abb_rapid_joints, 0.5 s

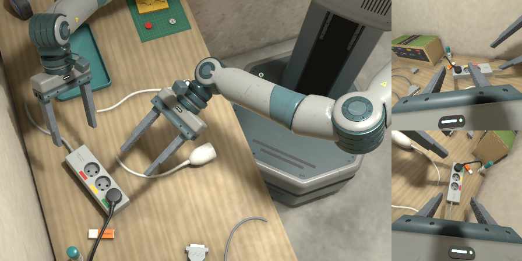R joints 31 52 -5 92 -107 89 -61, 658 -488 130, 44 35 -83, 87 -39 30, 89. L joints 86 -16 -110 84 -160 73 103, 662 -317 149, 84 -33 -43, -37 -93 0, 70. Torso joints 716. Camera 1057 -44 1396, -38 -13 -91, -42 91 4
T_ROB_R: MoveAbsJ [31.1,52.2,-4.5,92.2,-107.4,89.0,-60.9], vmax, fine, tool0;
T_ROB_R: g_MoveTo 88.9;
T_ROB_L: MoveAbsJ [86.4,-16.2,-109.8,84.1,-160.0,72.8,103.4], vmax, fine, tool0;
T_ROB_L: g_MoveTo 70.4;
Set_torso [716.5];

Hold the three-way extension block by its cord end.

Stop;
